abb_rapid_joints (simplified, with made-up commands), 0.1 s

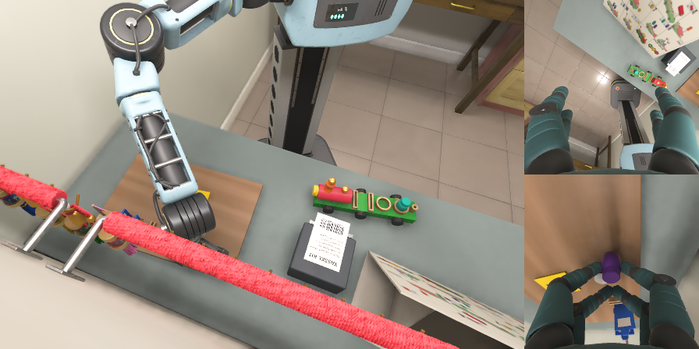R joints 88 62 -113 76 86 -79 57, 462 -475 822, -19 -20 -96, 75 -66 0, 21, tips 18 -19 130, 19 18 131, -19 7 127, -19 -5 127. L joints 140 12 -139 42 -35 108 -73, 539 205 1262, 0 0 -100, 0 -100 0, 112, tips 19 66 131, 19 -66 131, -19 -66 131, -19 66 131. Torso joints 685. Base. Camera 694 -369 1463, -49 14 -86, 23 97 3
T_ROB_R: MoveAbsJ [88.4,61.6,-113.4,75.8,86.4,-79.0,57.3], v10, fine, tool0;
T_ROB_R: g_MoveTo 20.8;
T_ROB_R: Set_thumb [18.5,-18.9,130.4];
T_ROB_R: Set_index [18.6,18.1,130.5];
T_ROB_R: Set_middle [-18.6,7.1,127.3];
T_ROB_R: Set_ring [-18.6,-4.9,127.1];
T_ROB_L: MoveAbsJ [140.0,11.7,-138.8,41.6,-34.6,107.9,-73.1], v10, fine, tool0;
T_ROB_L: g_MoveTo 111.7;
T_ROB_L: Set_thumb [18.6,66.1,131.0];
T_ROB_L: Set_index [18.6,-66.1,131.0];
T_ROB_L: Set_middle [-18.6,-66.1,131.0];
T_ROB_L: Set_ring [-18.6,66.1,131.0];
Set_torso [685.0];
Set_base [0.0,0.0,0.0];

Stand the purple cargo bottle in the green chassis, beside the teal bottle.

T_ROB_R: g_MoveTo 6.0;
T_ROB_R: Set_thumb [18.4,-8.1,126.5];
T_ROB_R: Set_index [18.6,0.7,123.9];
T_ROB_R: Set_middle [-18.6,-0.8,123.7];
T_ROB_R: Set_ring [-18.6,2.9,123.5];
Set_base [-0.1,0.1,0.0];
